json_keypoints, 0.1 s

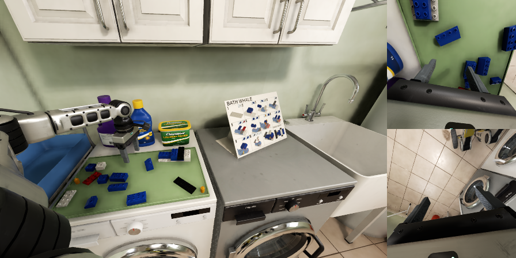R 278 -292 1087, 0 0 -100, 0 100 0, 110. L 352 561 940, 0 -1 -100, -90 -44 0, 73. Base. Head 36 29. Camera 114 54 1332, 71 52 -48, 59 -81 0
{"right": {"points": [278.5, -292.1, 1207.5, 278.4, -357.0, 1087.4, 278.6, -227.0, 1087.5]}, "left": {"points": [351.6, 561.7, 1060.2, 310.2, 540.5, 940.3, 393.4, 581.4, 940.2]}, "base": [0.0, 0.0, 0.000], "head": [0.628, 0.499]}

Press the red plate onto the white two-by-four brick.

{"right": {"points": [278.5, -292.1, 1207.4, 278.4, -357.1, 1087.4, 278.7, -227.1, 1087.5]}, "left": {"points": [304.9, 590.4, 1060.2, 262.3, 572.0, 940.2, 347.4, 608.6, 940.2]}, "head": [0.627, 0.499]}
